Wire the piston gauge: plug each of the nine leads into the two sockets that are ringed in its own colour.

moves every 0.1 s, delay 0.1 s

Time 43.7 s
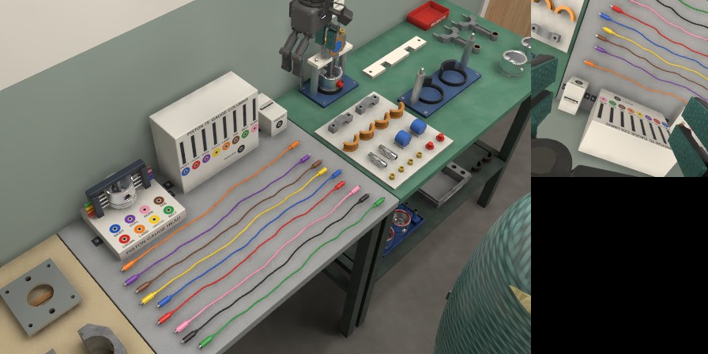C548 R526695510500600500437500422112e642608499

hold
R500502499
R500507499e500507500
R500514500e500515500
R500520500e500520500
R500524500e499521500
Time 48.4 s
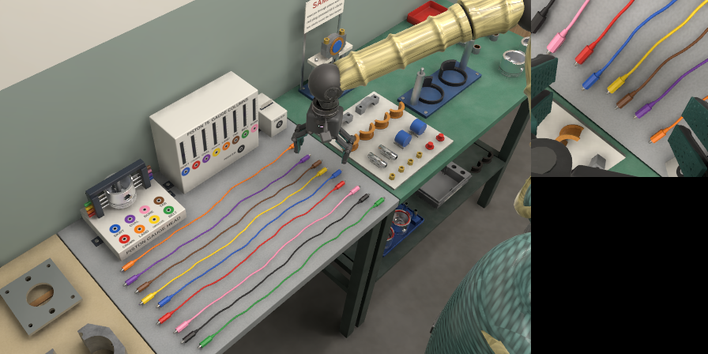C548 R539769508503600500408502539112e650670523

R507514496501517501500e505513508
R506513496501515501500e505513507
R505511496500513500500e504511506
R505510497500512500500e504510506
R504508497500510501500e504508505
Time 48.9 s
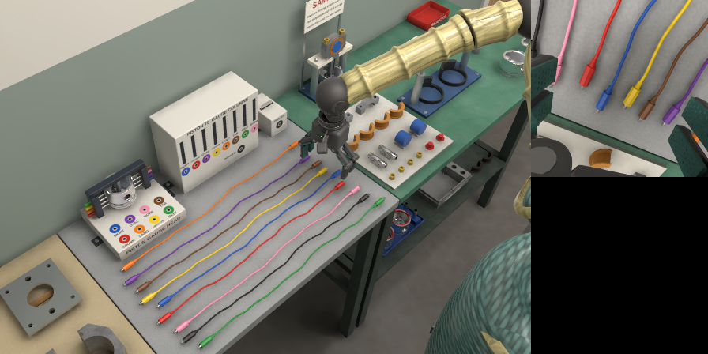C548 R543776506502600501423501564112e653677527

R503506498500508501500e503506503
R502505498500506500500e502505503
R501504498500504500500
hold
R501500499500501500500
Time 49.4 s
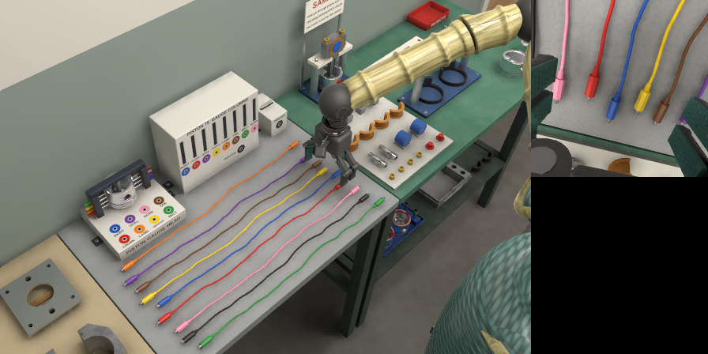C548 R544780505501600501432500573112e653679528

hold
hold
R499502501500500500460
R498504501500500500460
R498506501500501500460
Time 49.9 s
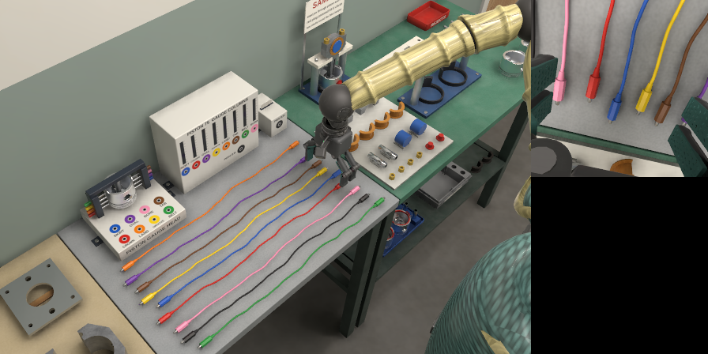C548 R544780505501600500432500574109e653679528

R498506500500501500460
R499506500500500500460
R499506500500500500460
R498506500
R499507500e498505502
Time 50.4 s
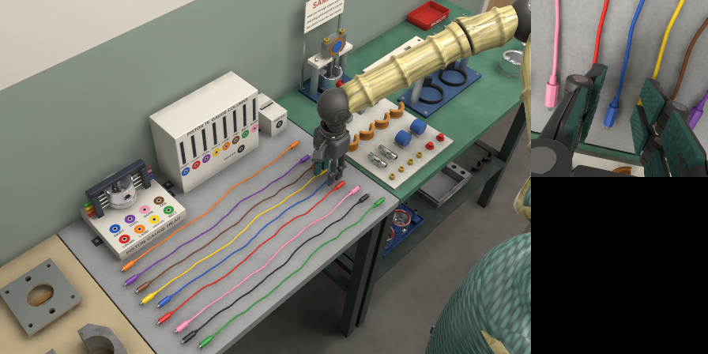C548 R543784505501600500433501574019e651680528

R500507500e499506503
R500508500
R499509499
R500511499
R500509500
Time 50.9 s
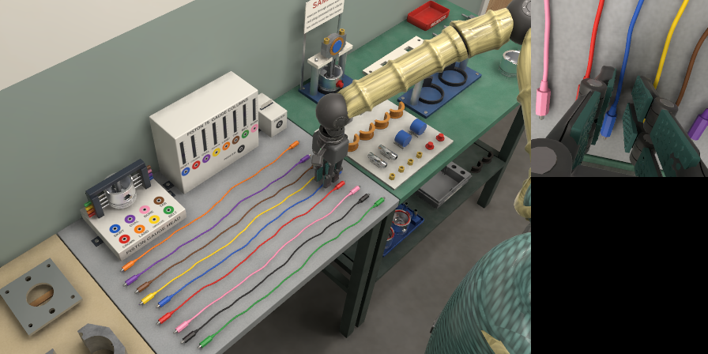C548 R543788505501600500433501574020e649682530

R500507500500501500480
hold
hold
R500503500500500500500
hold
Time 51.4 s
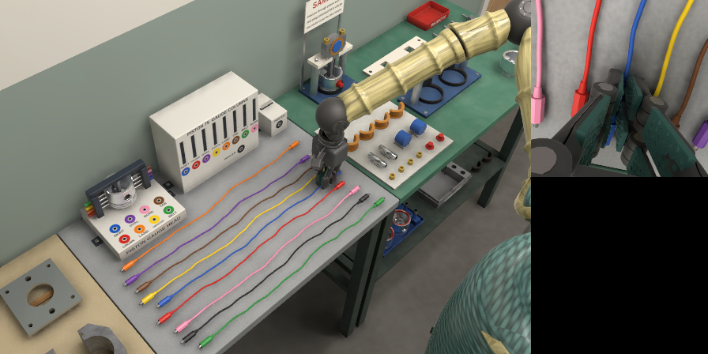C548 R543790505501600500434500575006e649682530

hold
R497485498500498500500e503497498
R492467496500495500500e504491495
R481454491500487500500e494485492
R469451486500479500500e480483491
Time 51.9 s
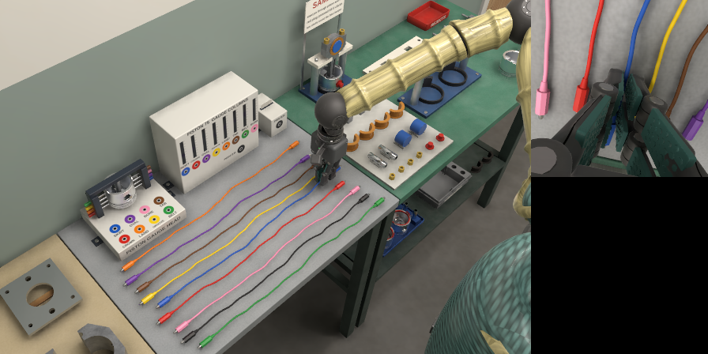C548 R541781504500600500429500571006e649678528

R457457482500471499500e466486491
R450466479499466500500e456491490
R445475478499463500500e450497490
R442481477500460500500e446502490
R441488477500459501500e444507490
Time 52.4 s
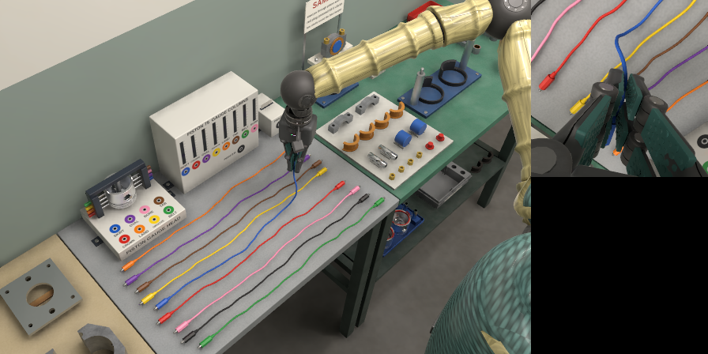C548 R515761494501600500402501517006e624674523

R439494478500460501500e443512489
R438500480500462501500e442515486
R439507481500465501500e442518484
R440514483500470501500e444522483
R445521488500476501500e448525483
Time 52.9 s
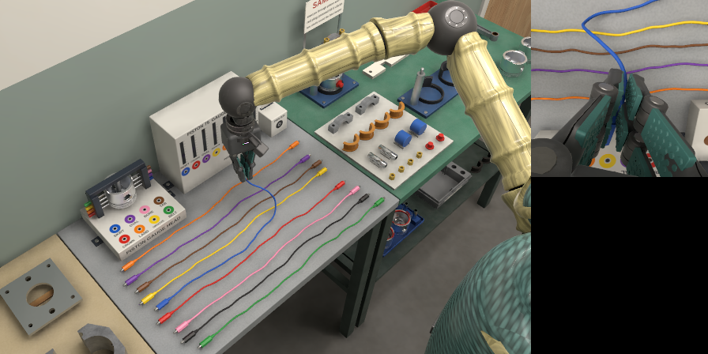C548 R481760484501600500414501448006e592683515

R458527496500485501500e462524488
R472527502500493501500e476520493
R487517503e489512498
R497506502501500501500
R500500501
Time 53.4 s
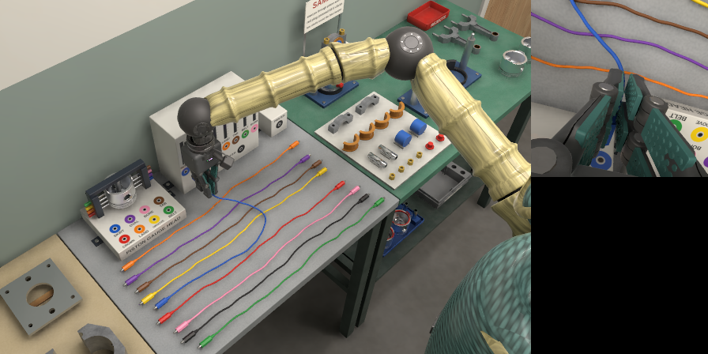C548 R465772483501600499426500432006e579691511

hold
hold
R498500501500499500500
R495500502500498500500
R494500504500498500500
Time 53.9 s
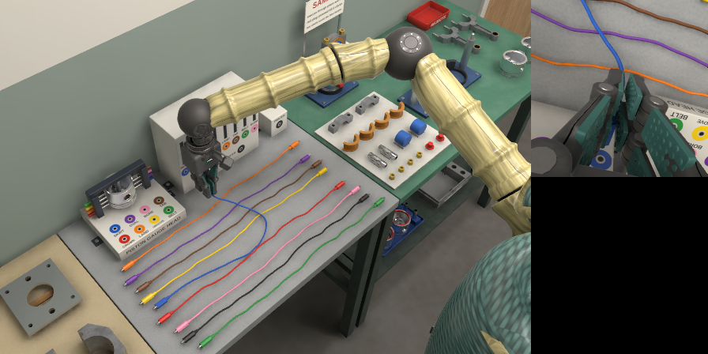C548 R464771483500600500427500432006e579692511

R494500506
R495500506
R496500505
R496500504
R496499504
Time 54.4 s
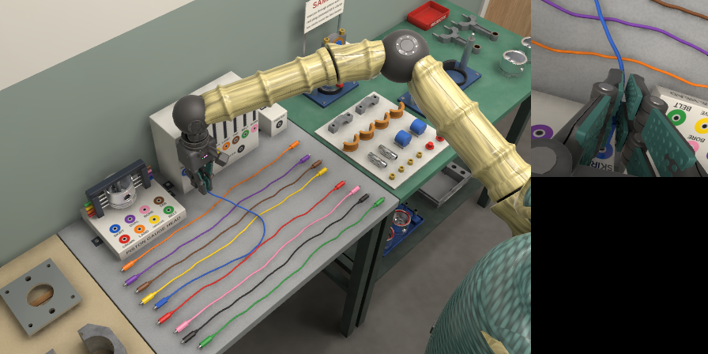C548 R461772486500600500428500431006e577693510

R496499504
R495499505
R494499506
R493500507
R494500505501500502500
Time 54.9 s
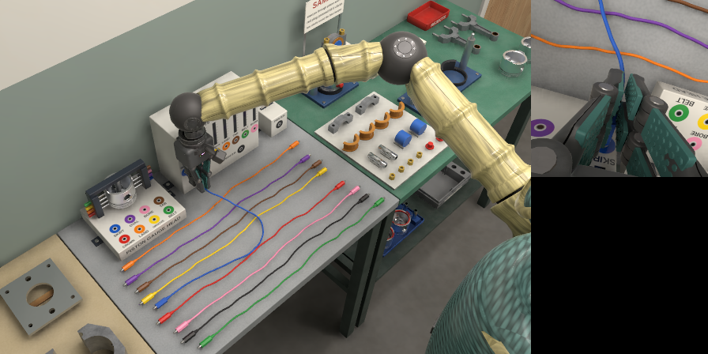C548 R460772488501600499428500431006e575693509

Re501503502
hold
hold
R498499502
R499499501501500501514
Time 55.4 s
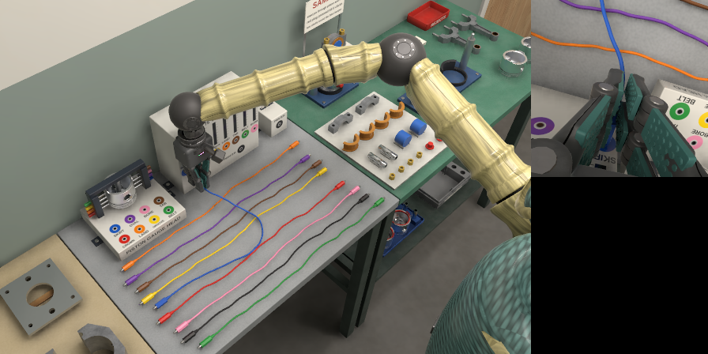C548 R460772488501600499428500431006e576694510

R499499500
R499499500
hold
hold
R501496499
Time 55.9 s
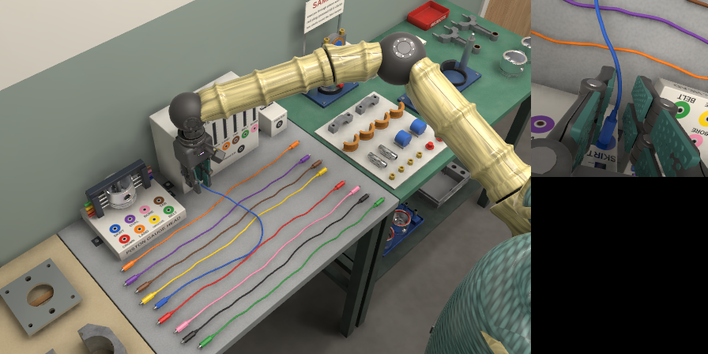C548 R459771488500600500428500431020e576694510

R504491497
R513483497500502500500
R524477498500505500500e523484509
R540477501500513500500e537481516
R553482503500521500500e548477518
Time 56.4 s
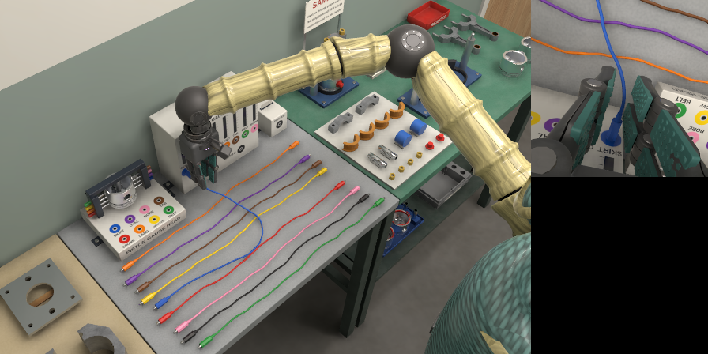C548 R467763487500600500424500435020e586686513

R560487505500528500500e554475517
R561491506499534500500e555477515
R562496507499539499500e555480513
R562501507499541499500e554483511
R561505507500541499500e554485508
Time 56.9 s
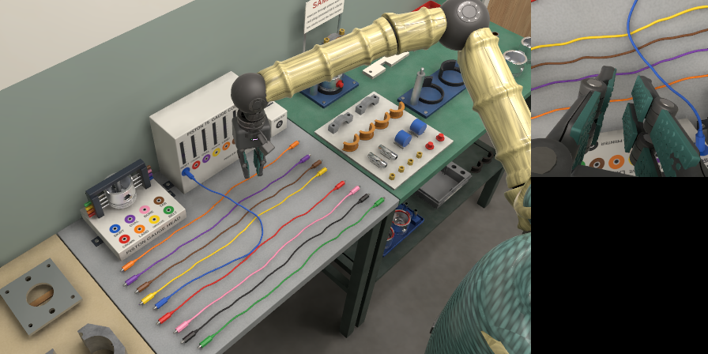C548 R500759489499600500400499491020e617674521

R562507508500541499500e554488506
R561512508500539499500e553492506
R559517508499536499500e551497506
R554525508499531499500e545503506
R547532507500525499500e537508507
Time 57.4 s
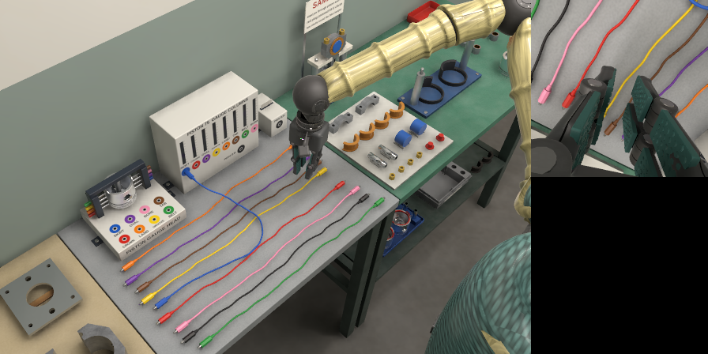C548 R533765493499600500419499559020e646671524

R532534504500515499500e521511507
R517531501500507499500e506510506
R507519500
hold
hold
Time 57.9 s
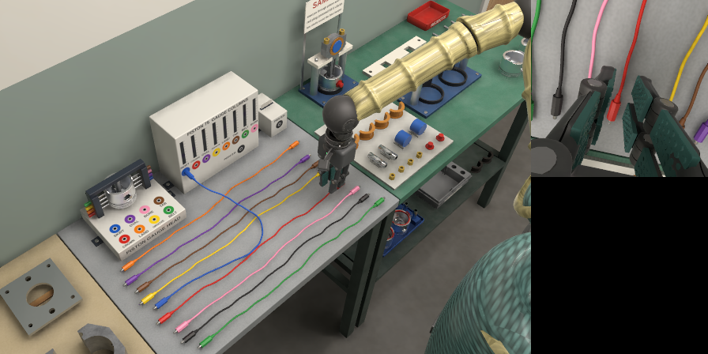C548 R545779494500600500433500574020e652675526

hold
R498508501
R498516502
R498518502e491507503
R498515501500499500500e494507504
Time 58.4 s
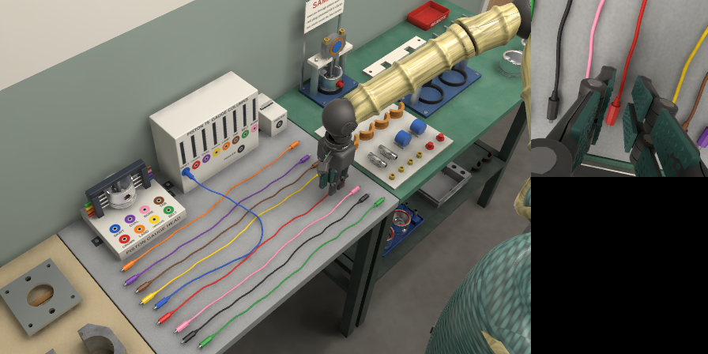C548 R545784495501600500433500574020e649677527

R499513500e495506503
R500512500e496504502
R500509500e496503501
R500506499e497502501
R500503499e499502501
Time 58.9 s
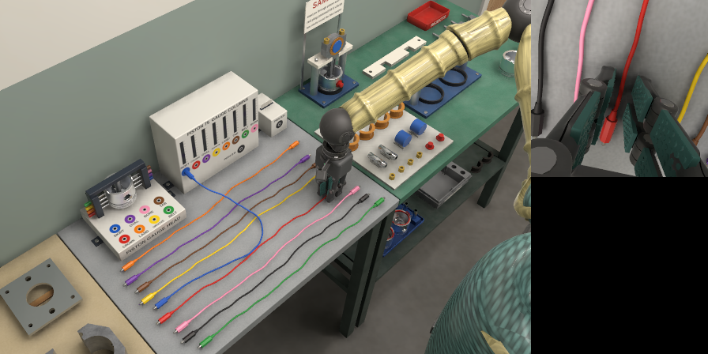C548 R545790495501600500432500573020e647679528

hold
R500502499500500500490
R500502499500500500490
R500502499500500499490
R499501500501500499490
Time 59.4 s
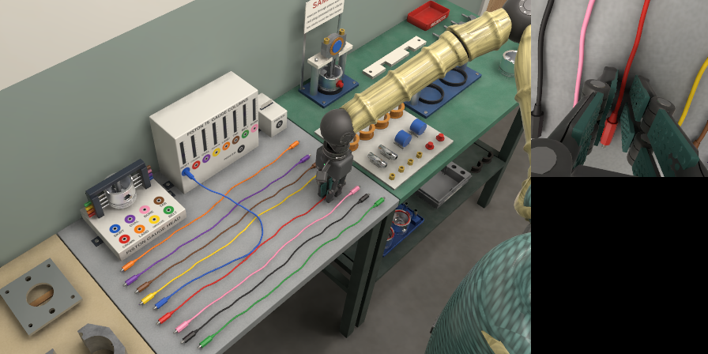C548 R545790495500600500432500573010e647679528

hold
R500501500
hold
R500501500500500500500
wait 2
R498485499500499500500
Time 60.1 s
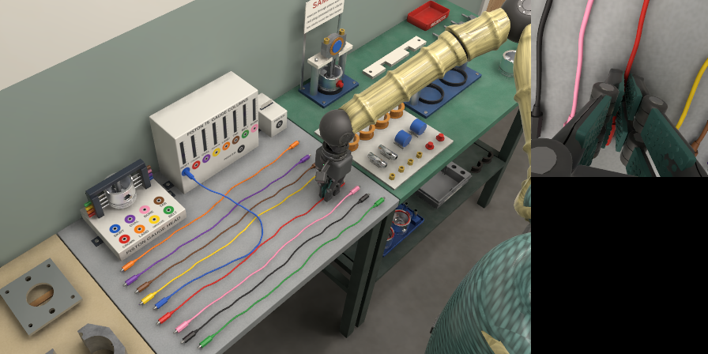C548 R545790495501600500432500573005e647679528

R494468498500496500500e506490495
R484456496500488500500e499488493
R473453494500479500500e488488492
R461457491500471499500e474489492
R454465490500466499500e463494493
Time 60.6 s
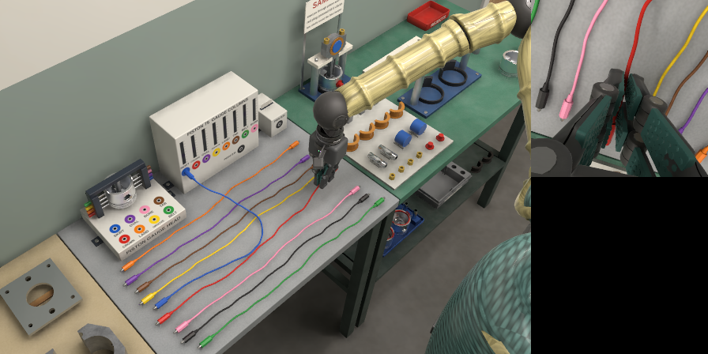C548 R536771493500600501417500555005e642673524

R447473490499463500500e456500494
R444480490499460501500e452505494
R442488490500459501500e448509493
R440494490500460501500e446513492
R439501491500462501500e445517491
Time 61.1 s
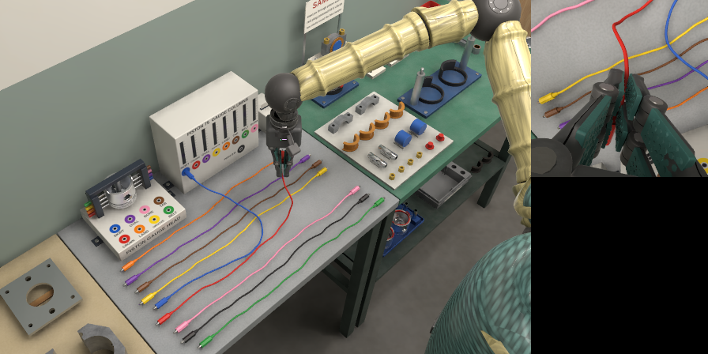C548 R506759489501600500401501485005e615676521

R440508493500465501500e446520489
R443516497500470501500e448524489
R448523500501476501500e454525489
R461526503501485501500e465522492
R476526505501494501500e479518496
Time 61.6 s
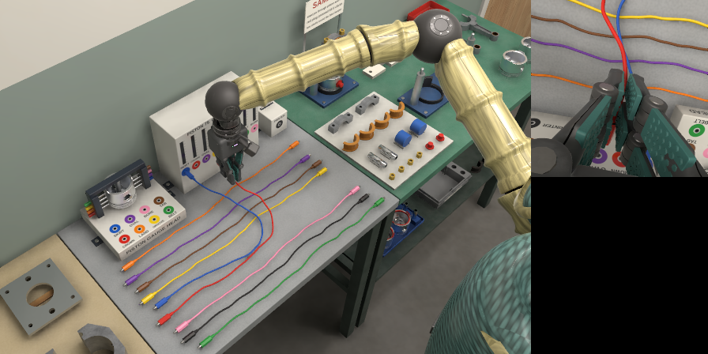C548 R475766487501600500424500435005e589688515

R490516505
R498506502500500501500
R500500500
hold
R499501500
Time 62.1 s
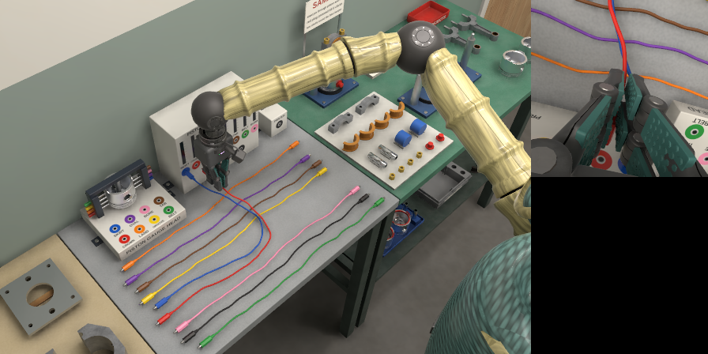C548 R471771488500600500426500432005e586690515

R497501501500499500500
R495500503500498500500
R494500505
R494500505
R495499505
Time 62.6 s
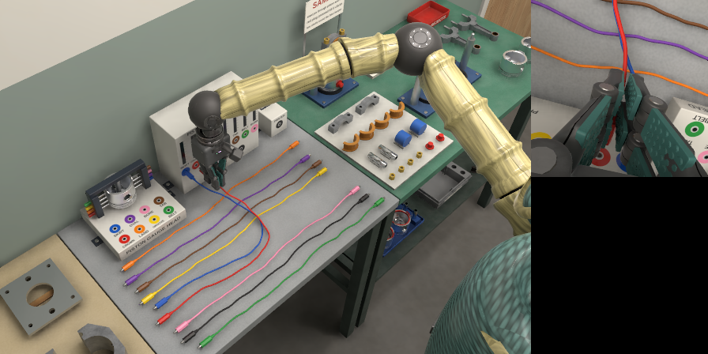C548 R469772490500600500427500431005e584691515

R496499504
R496500504
R496500504
R496499504
R495499505
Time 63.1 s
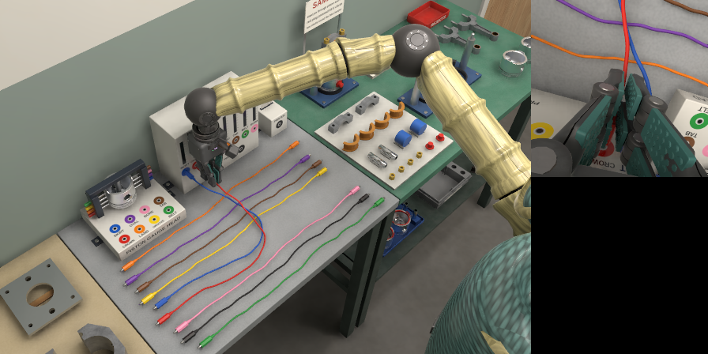C548 R467772492500600500427500431005e583692514

R494500506
R493500507
hold
hold
hold
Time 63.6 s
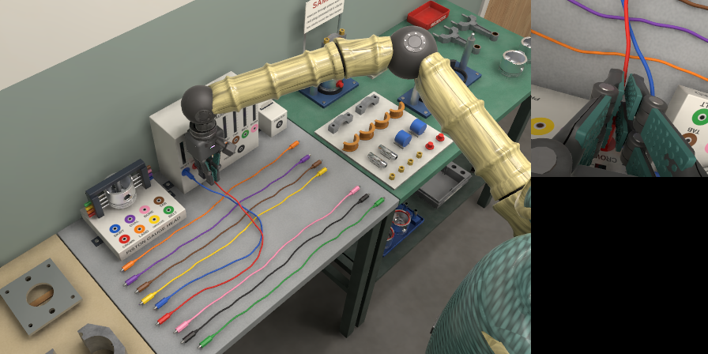C548 R466772493501600499427500431005e582692513

R498500502e502501502
R499500501501499501514e503502503
hold
R500500500
hold
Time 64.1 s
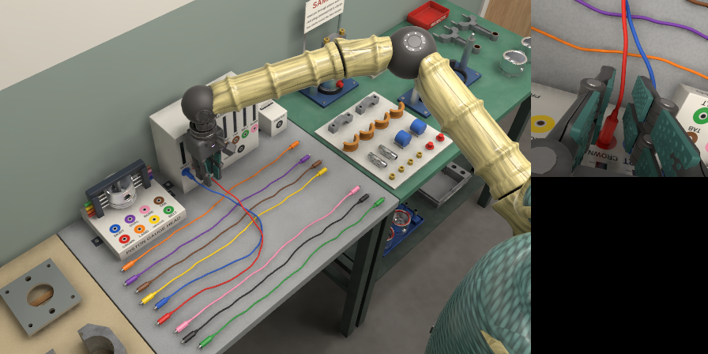C548 R466772494500600500428500431020e582693514

R501499499
R501496499
R503491498500501500500
R510482499500502500500
R519476503500505500500
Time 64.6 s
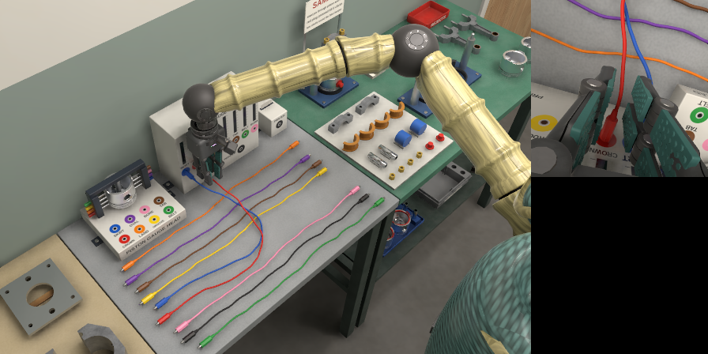C548 R468768493500600500427500432020e585690514

R533476511500516500500e534482512
R544480519500529500500e545482516
R550487524500538500500e551482516
R550494524500544500500e549483513
R548500524500546499500e546485510
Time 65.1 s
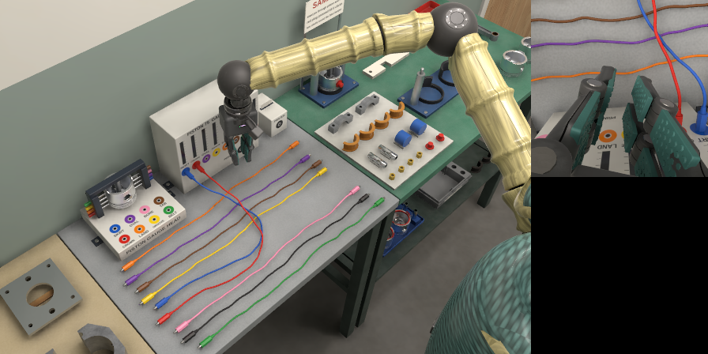C548 R491759503499600501402499482020e608680521

R546505525500547499500e544487508
R546511525500547499500e543491508
R546517525500545500500e542495508
R542527522500539500500e536500508
R535534519500531499500e526505508
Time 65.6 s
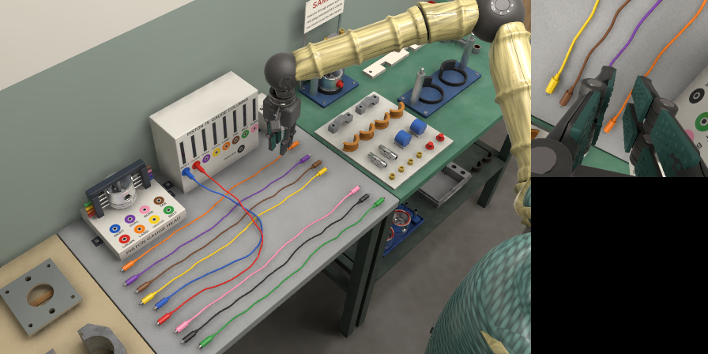C548 R516767516500600501421499561020e632676525

R522535512500519499500e513508507
R510530505500508499500e503509505
R503517501
R501505499500500500500
hold
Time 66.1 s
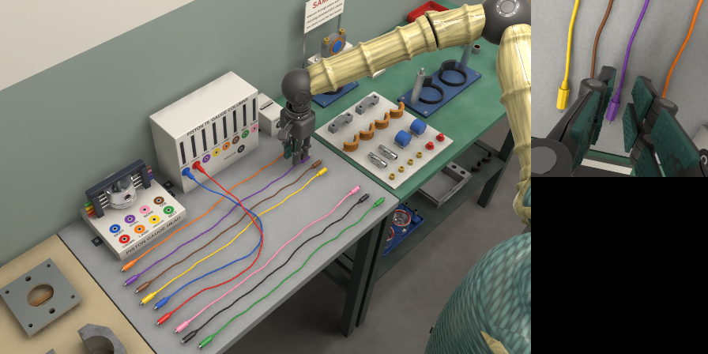C548 R523780519501600500433500575020e635680527

hold
hold
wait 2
R499499499
hold
hold
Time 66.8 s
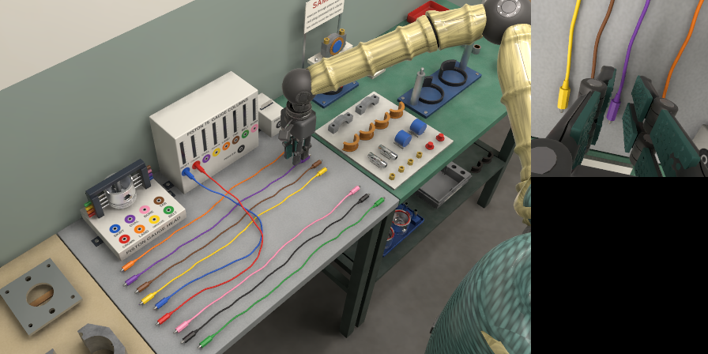C548 R523779519501600500433500574020e635680527

hold
R499508501
R498516501500499500500
R499518501
R500515501
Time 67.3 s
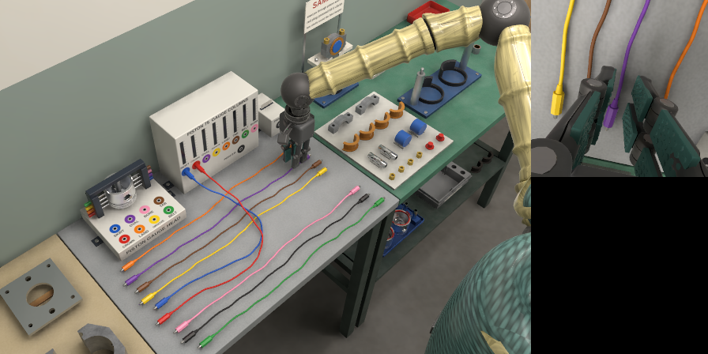C548 R522785519501600500433501574020e633681528

R500513500e497507503
R499511499e497507503
R499509499e497504502
R500506499e498502501
Re500502501
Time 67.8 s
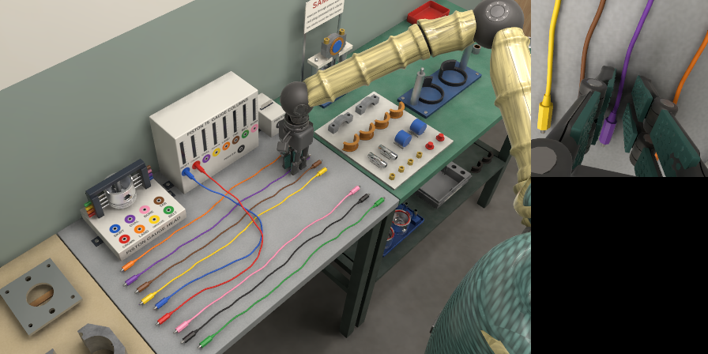C548 R522790519501600500433500574020e631684529

hold
R500501500
R500501500500500500490
R500501500500500500490
R500501500501500500491
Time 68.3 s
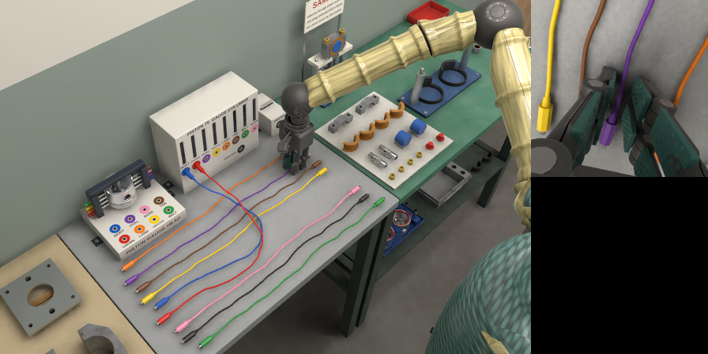C548 R522790519500600500433500574009e632684529

R500500500501500500491
hold
hold
hold
hold
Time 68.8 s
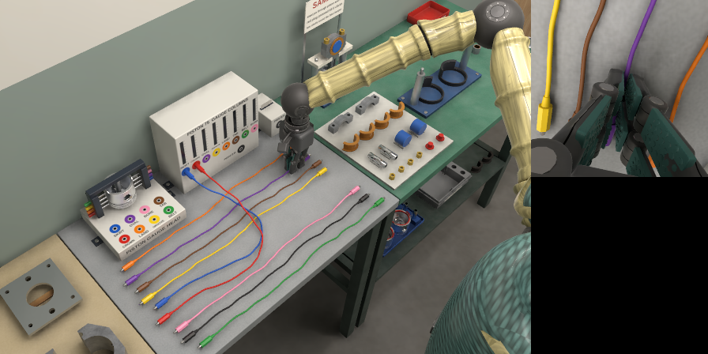C548 R522790519500600501433500574005e632684529

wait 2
R498485498500498500500
R496469496500494500500e505490496
R491456491500484500500e502489495
R485451486499473499500e496489493
R476454480500463499500e485491492
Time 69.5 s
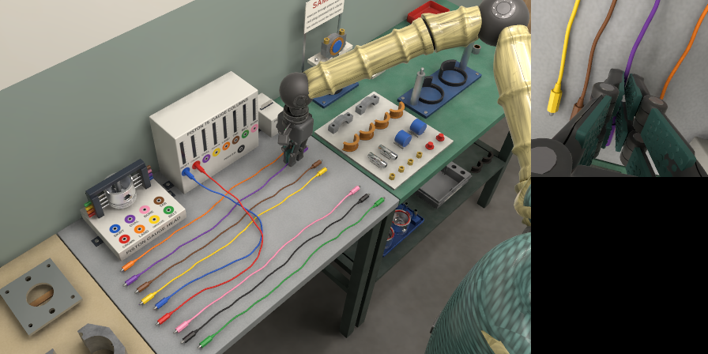C548 R519776517500600501420500561005e632679527

R468462475500457500500e476496493
R463471472500455500500e468500493
R460481470499454500500e462503492
R456491469500454500500e456508491
R454501470500456500500e453513490
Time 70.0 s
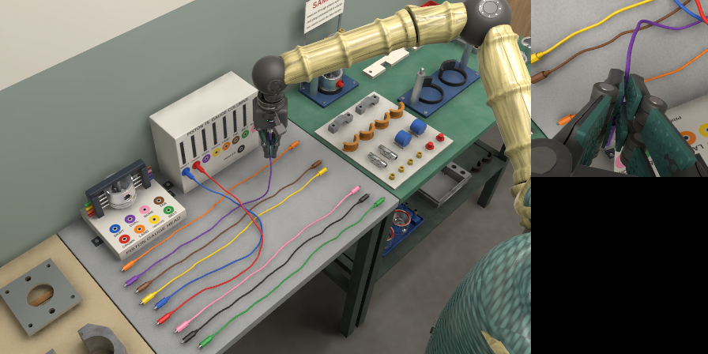C548 R500759503500600500402500483005e614679523

R453514474500462500500e452518490
R457523481500469501500e457521491
R468528492500481501500e469520494
R481526501500493501500e481516498
R492515503500498501500
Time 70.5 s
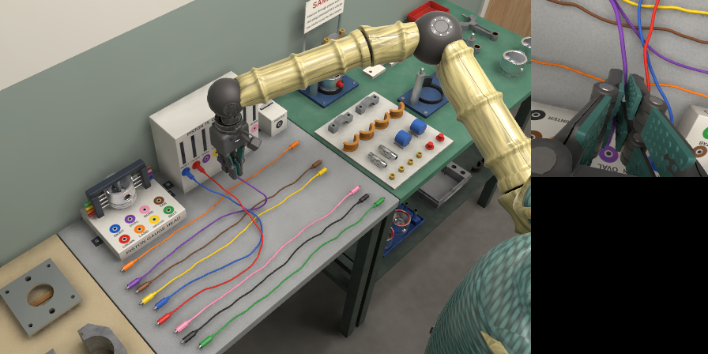C548 R479769494501600500426501433005e593689519

R498505501
hold
hold
hold
hold
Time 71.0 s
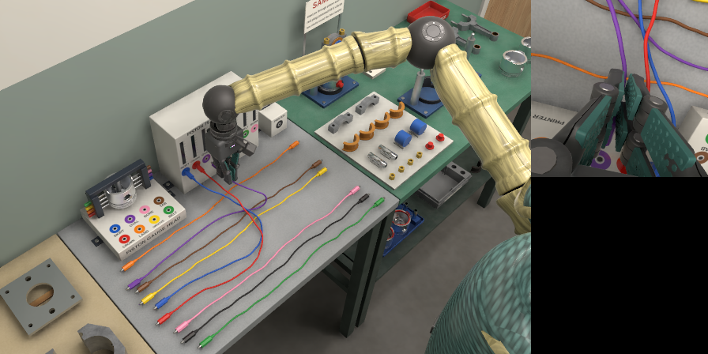C548 R477772494500600500427500432005e593690519

R501500500
hold
hold
R500499500
hold
hold
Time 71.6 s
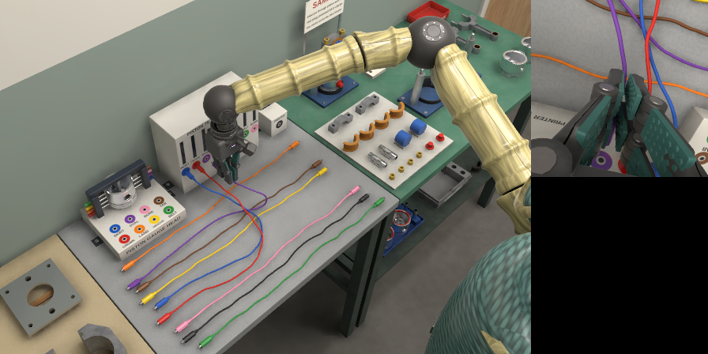C548 R477772494500600500426500432005e593690519

R498500501
R495500502500499500500
R493500504
R493500506
R495500505
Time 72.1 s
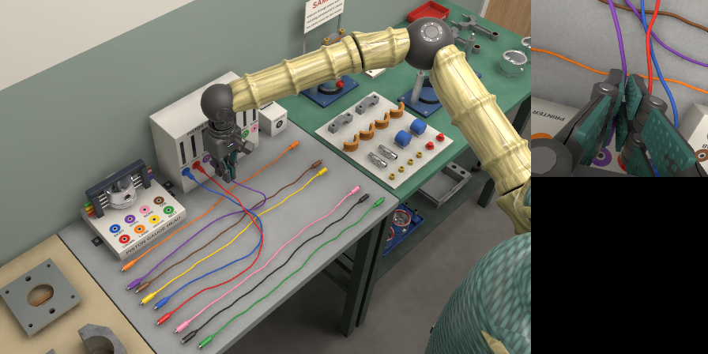C548 R475772496500600500427500432005e591690518

R496500504
R496500503
R496500503
R495499504
R495499505e498505501
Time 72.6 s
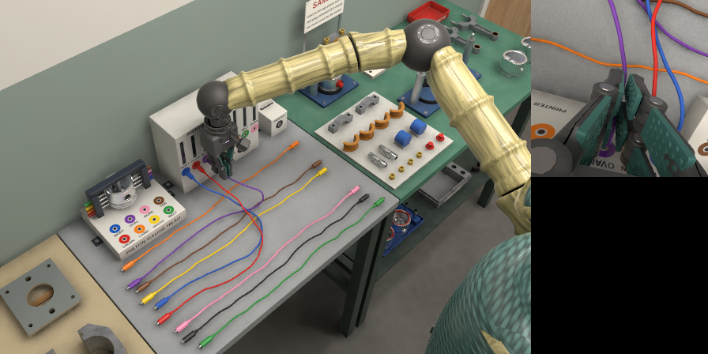C548 R474772498500600500427500432005e590691518

R494500506
R493500507
R494500506
hold
hold
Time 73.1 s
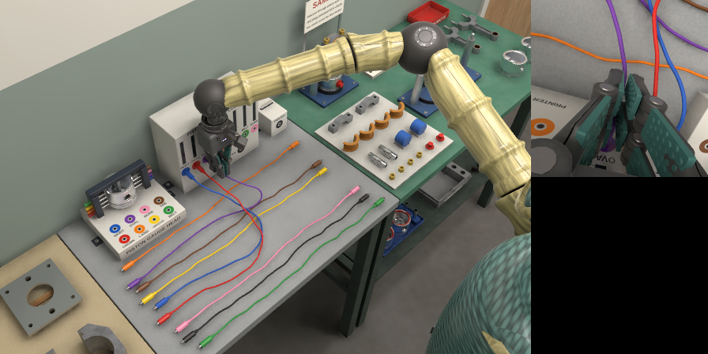C548 R472772499501600499427500432005e589692518

R498499503
R500499501501500501514
hold
R500499500
hold
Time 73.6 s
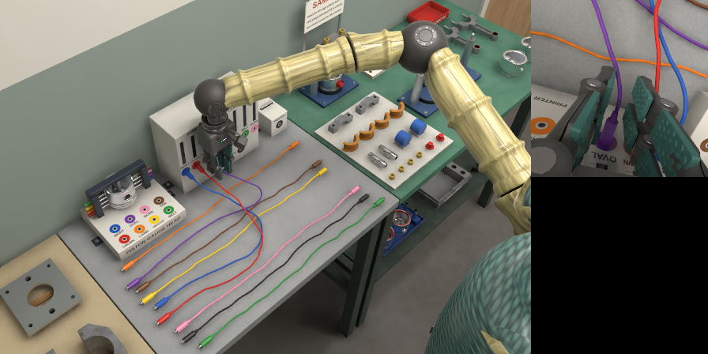C548 R472771499500600500427500432020e589692518

R501499499
R501496499
R503491498
R511483497500501500500
R520477497500505500500e521486505
